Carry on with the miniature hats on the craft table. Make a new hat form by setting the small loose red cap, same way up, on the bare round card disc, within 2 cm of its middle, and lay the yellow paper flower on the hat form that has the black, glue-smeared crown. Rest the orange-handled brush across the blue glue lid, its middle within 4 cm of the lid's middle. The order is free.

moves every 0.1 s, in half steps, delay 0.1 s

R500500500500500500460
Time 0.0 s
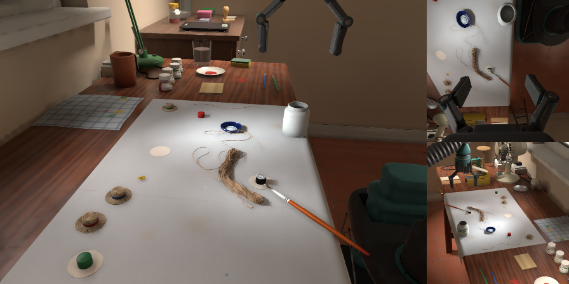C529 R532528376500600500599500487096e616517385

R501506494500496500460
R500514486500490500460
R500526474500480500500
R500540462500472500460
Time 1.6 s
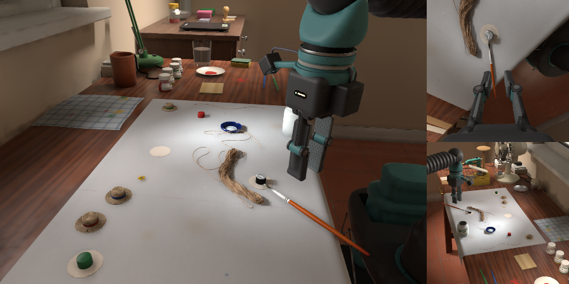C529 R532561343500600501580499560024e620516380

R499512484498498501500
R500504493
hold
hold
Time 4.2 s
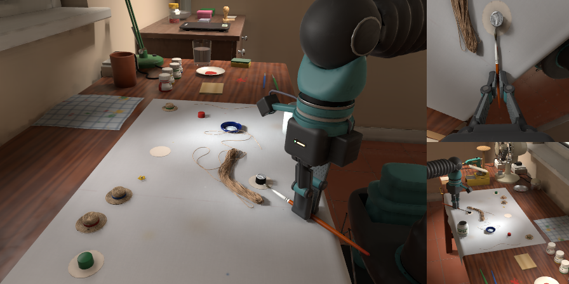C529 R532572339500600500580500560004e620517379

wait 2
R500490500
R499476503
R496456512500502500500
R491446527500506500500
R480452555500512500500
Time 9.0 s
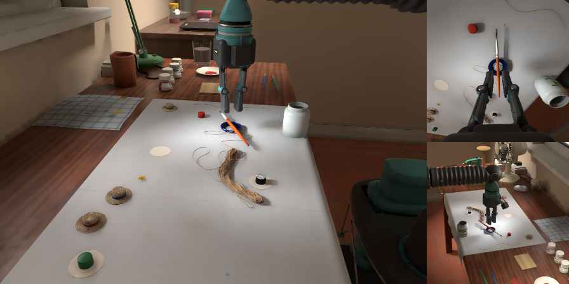C529 R509561406500600500596500530016e605511393

hold
hold
R493498507500500500516
R481500519
R465502535500504500500
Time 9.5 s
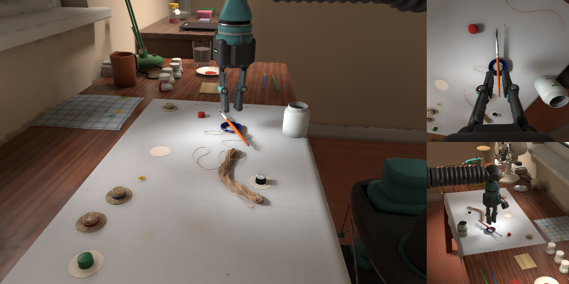C529 R508561407500600500595500530016e603512394

R452502548500508500500
R445504553500510500500
R450506548500510500500
R463508535
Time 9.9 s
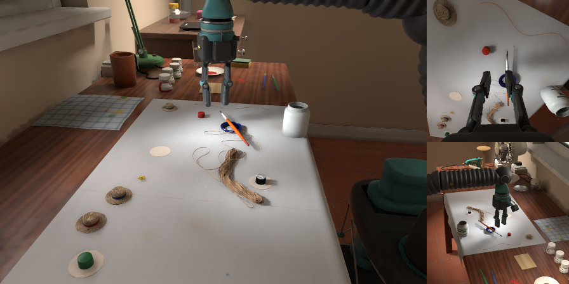C529 R498562417500600500597500524032e590518399

R479508523
R490504511
hold
hold
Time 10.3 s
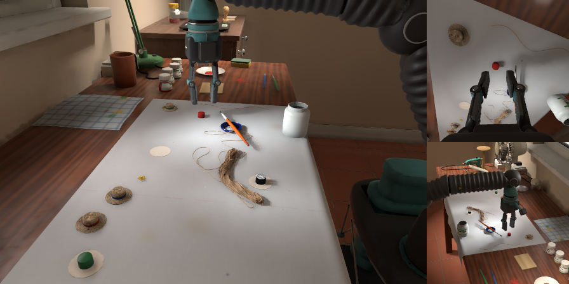C529 R494563421500600500597500523032e587520400

hold
R497510502
R493522504
R493534504
R497538502
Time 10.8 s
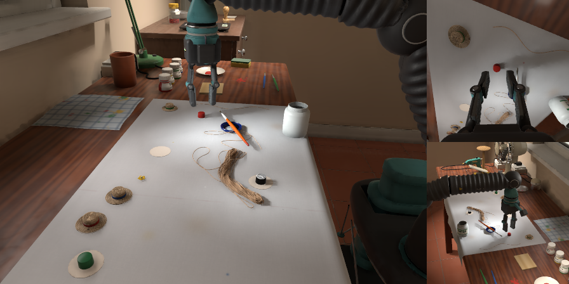C529 R493566422500600500597500523032e586521400

R498530501
R498518501
R501508502
hold
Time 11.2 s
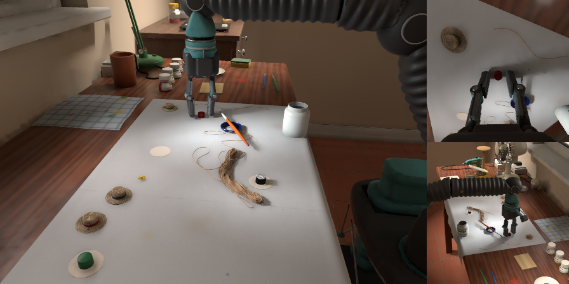C529 R493572422500600500597500523032e586521400

hold
hold
R500498500500500500480
hold
hold
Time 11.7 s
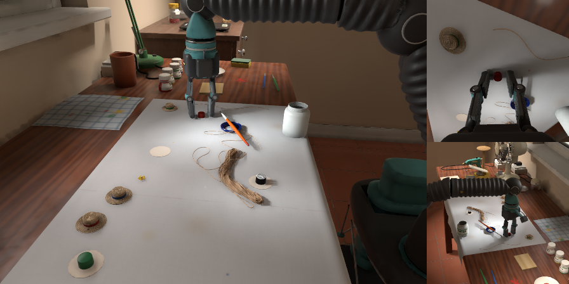C529 R493572422500600500597500523030e587521401

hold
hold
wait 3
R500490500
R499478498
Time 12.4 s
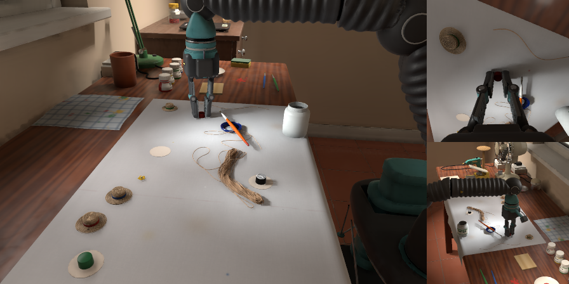C529 R493571422500600500597500523016e587521401

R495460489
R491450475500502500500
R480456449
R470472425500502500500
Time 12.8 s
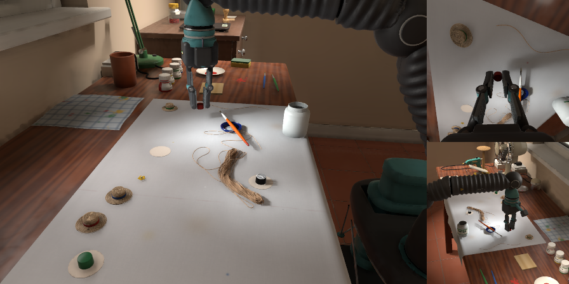C529 R491563418500600500598500522017e584522399

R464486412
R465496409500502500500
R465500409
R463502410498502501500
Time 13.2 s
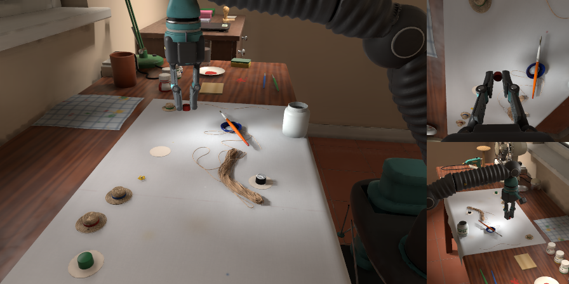C529 R484560400500600501598500521017e576527392

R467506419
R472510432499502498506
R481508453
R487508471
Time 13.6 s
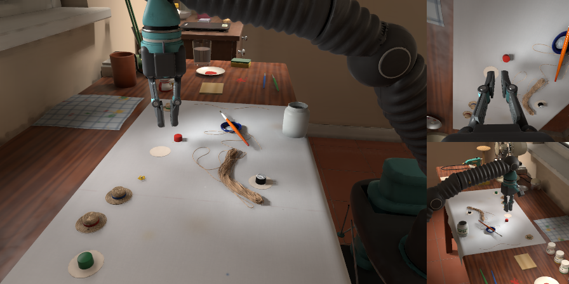C529 R477561384501600500598499519012e568534386

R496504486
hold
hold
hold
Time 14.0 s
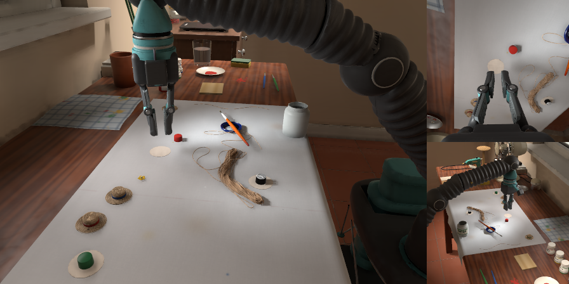C529 R476562381501600500598499519013e567535385

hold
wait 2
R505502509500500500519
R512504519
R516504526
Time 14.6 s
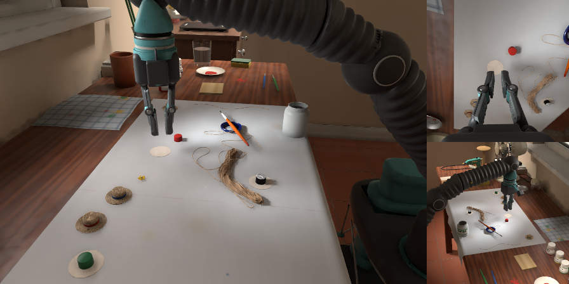C529 R477563383501600500598499519013e569533386

R515504528
R516506530
R516508530
R514514527
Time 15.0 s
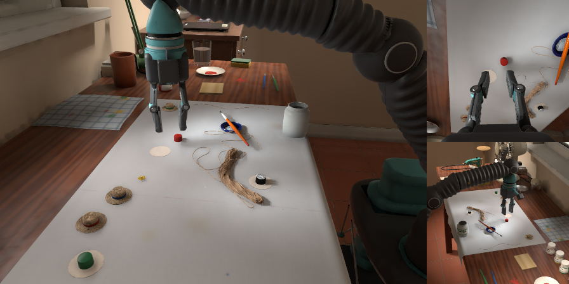C529 R480564389501600500598499519032e574529389

R513520520
R508526514
R505526509
R502524503
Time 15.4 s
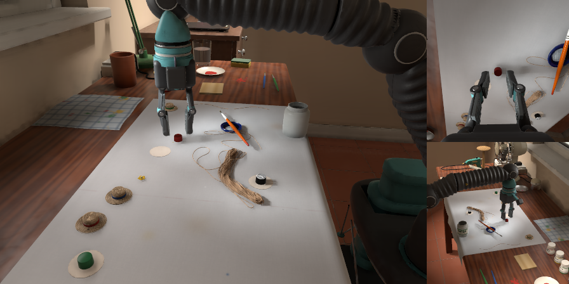C529 R482569393501600500598499519032e577526390

R501516502
R500508500
hold
hold
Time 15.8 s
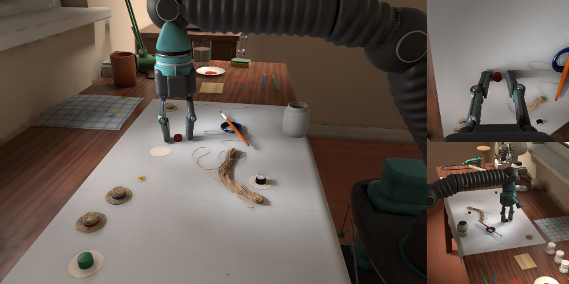C529 R482572393501600500598499519032e578526390

hold
R500500500500500500481
hold
hold
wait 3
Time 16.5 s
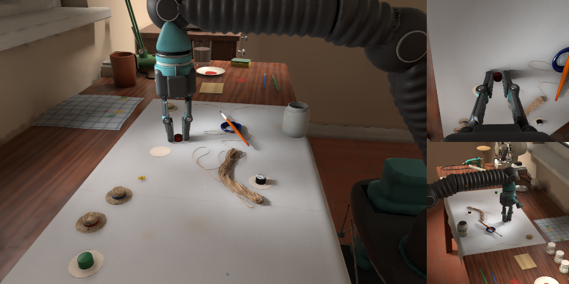C529 R482572393501600500598499519016e578526390

hold
R500500500500500500496
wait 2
R502488499
R501476497
R494462490
R486456478
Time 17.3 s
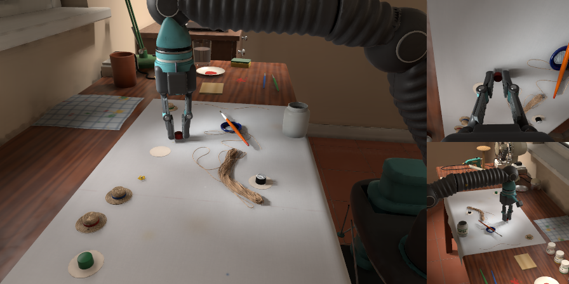C529 R482567392500600500598500519016e576527390

R478466460
R471482450
R474496455
R485500472
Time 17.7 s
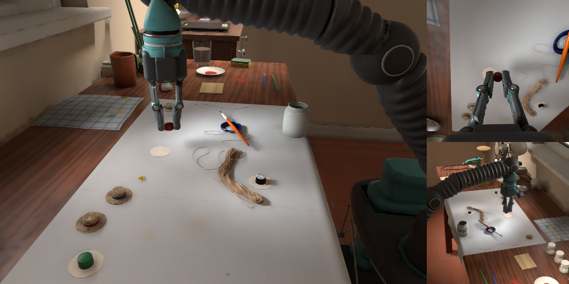C529 R477562384501600500598499519016e568534386

R493500485
hold
hold
hold
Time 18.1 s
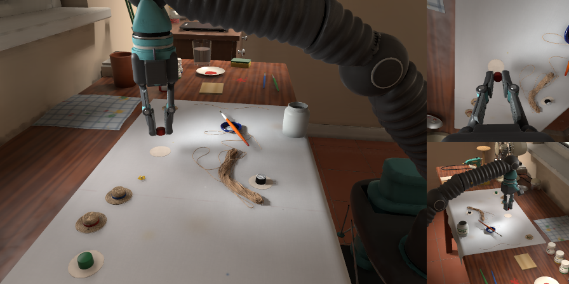C529 R476562381501600500598499519016e567535385

R497512499
R496524498
R496536498
R497538499
R498530501
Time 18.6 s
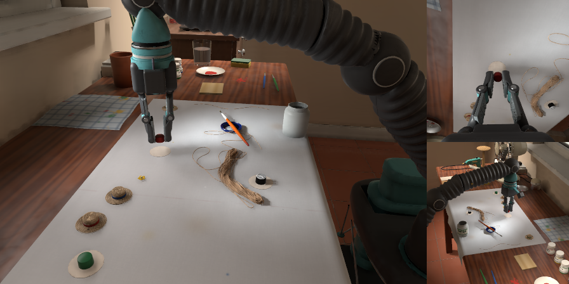C529 R475568381501600500598499519016e568534385

R500516500
hold
hold
R500500500
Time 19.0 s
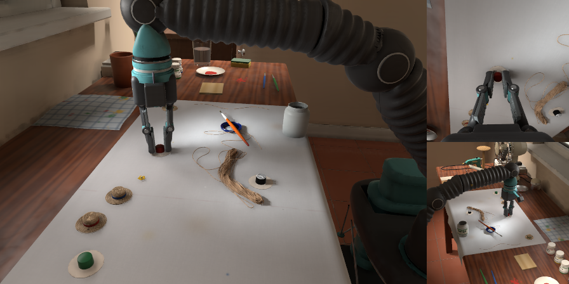C529 R475571381501600500598499519016e569533385

hold
R500500500500500500515
R500500500500500500512
hold
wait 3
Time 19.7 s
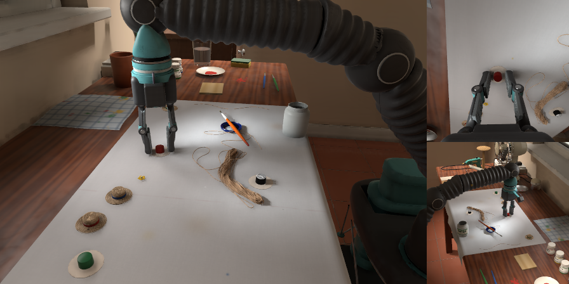C529 R475571381501600500598499519028e569533385

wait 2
R502484499
R501468494
R497456472
R491456444
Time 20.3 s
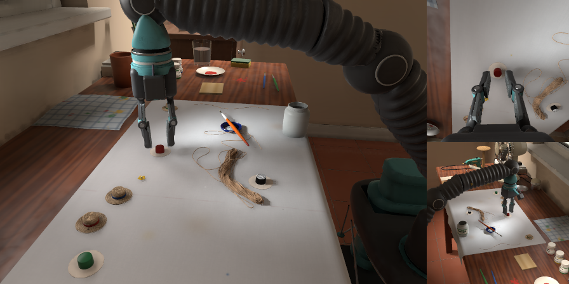C529 R474566379500600500598500519028e567535384

R491476421
R491498416
R492510434
R494512459
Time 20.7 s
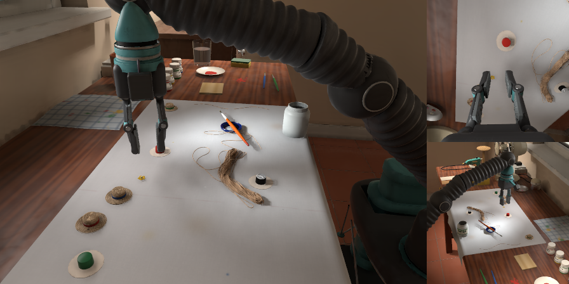C529 R472564362501600500598499519028e560544376

R497506483
R499502494
R500500500
hold
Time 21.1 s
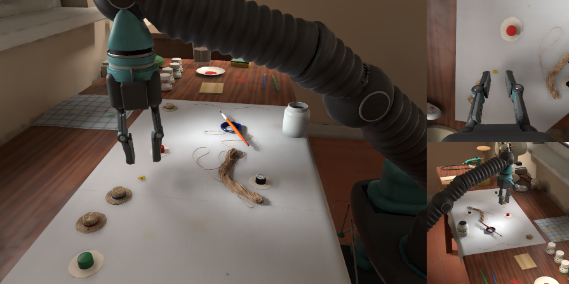C529 R472564361501600500598499519028e559545375

R499502498500500500489
R497510495
R495518489
R495528489
R496534493
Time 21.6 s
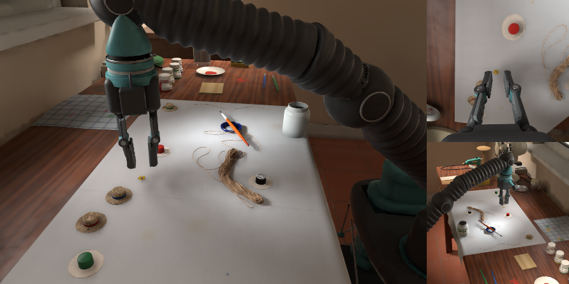C529 R471567359501600500598499519017e559544374

R498528497
R499516498
hold
hold
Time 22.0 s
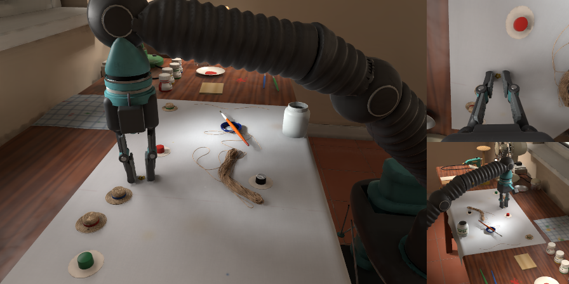C529 R470572359501600500598499519017e561542375

R501502502500500500492
hold
R500502500
hold
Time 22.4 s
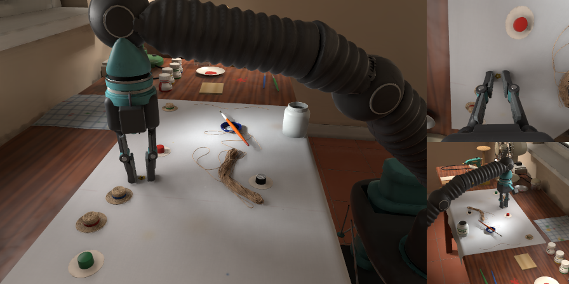C529 R471572359500600500598500519011e561542375

hold
hold
R503492501
R508480502
R524466501
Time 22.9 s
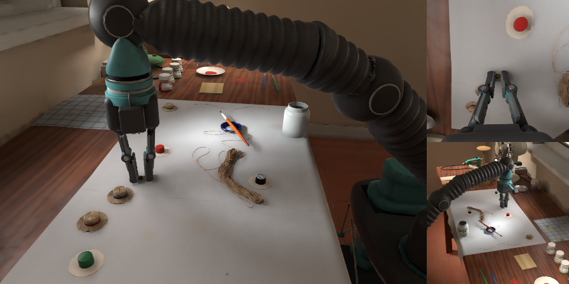C529 R471571359501600500598499519011e561542375

R542458500
R567458498
R585470497
R597478497
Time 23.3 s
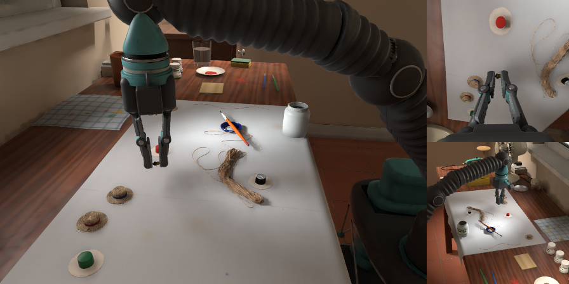C529 R482564359501600500598499519011e576528376

R598484496
R598486496
R597490497
R588496497
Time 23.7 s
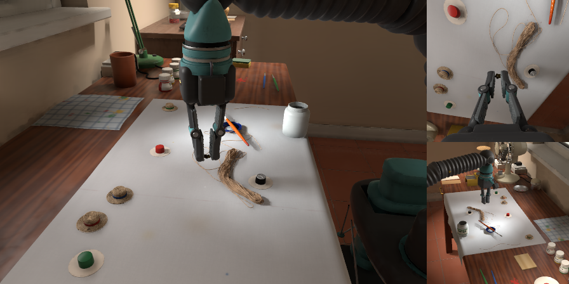C529 R502561358500600500598500519011e598514379

R574500499
R551504499
R532506499
R513506499
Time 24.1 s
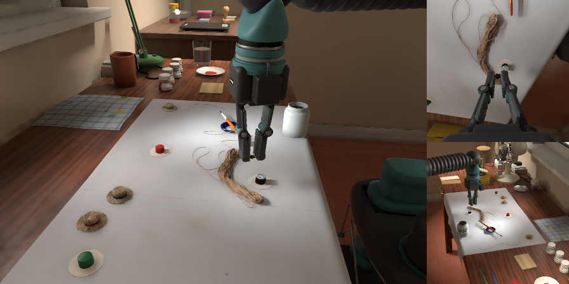C529 R516561357500600500598500519011e610510381

hold
hold
hold
R506508501
R510520501
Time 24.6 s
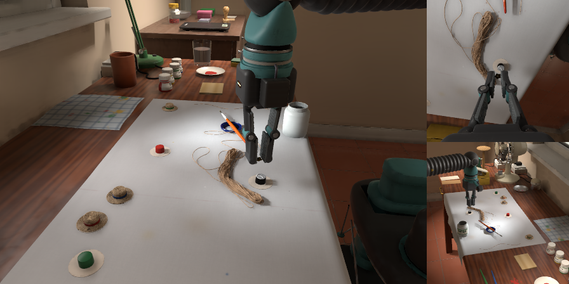C529 R517562357501600500598499519011e611510381

R510528501
R506532501
R503526501
R501516502
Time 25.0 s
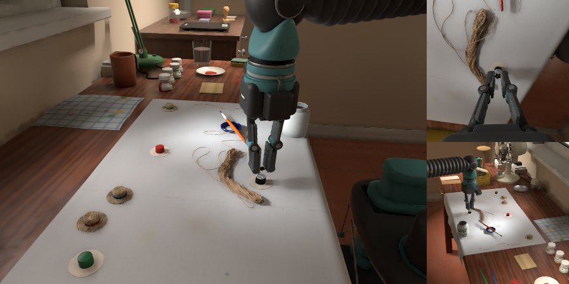C529 R519568357501600500598499519011e612509381

R500508500
hold
hold
hold
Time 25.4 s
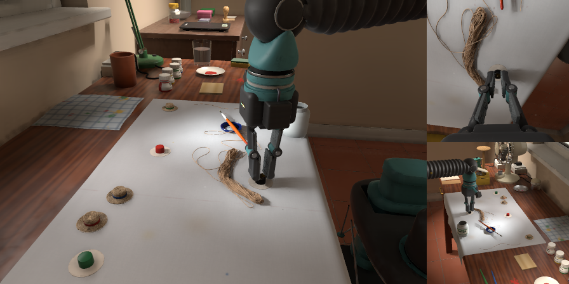C529 R519569357501600500598499519011e612509381

R500498500500500500513
hold
hold
hold
hold
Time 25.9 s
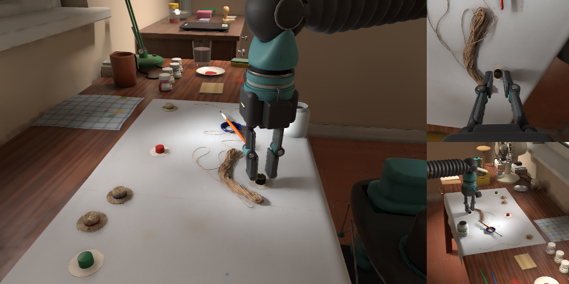C529 R519569357501600500598499519024e612509381

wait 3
R500488500500500500540
R500470500500500500540
R501446502500500500540
R500426500500500500540
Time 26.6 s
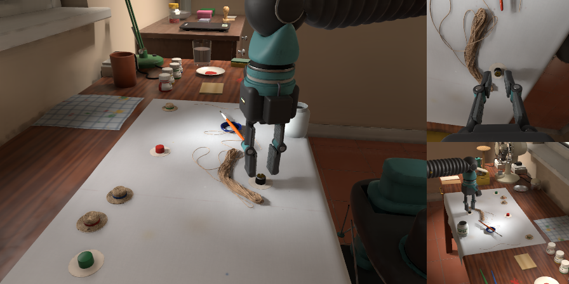C529 R519565357501600500598499519024e612509381

R500416500500500500540
R500418500500500500540
R500438500500500500535
R500460500
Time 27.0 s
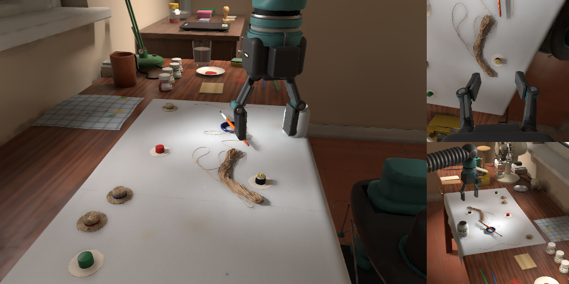C529 R519548357500600500598500519067e610510381

R502482499
R500494500
R500500500
R500500500
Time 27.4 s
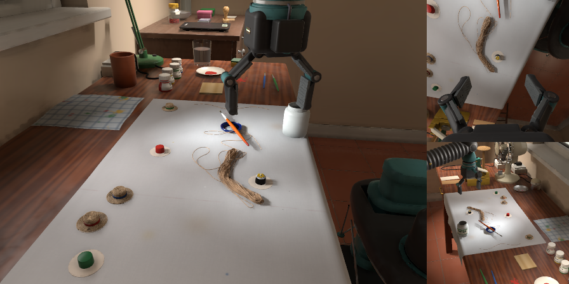C529 R519544357500600500598500519095e610510381

hold
hold
hold
hold
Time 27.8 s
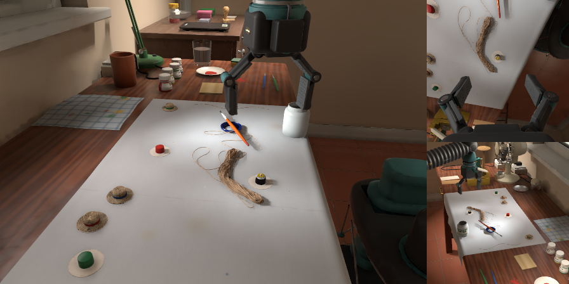C529 R519544357500600500598500519095e610510381

hold
hold
hold
hold
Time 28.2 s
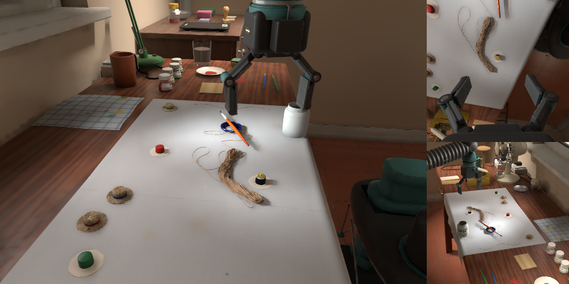C529 R519544357500600500598500519095e610510381

done
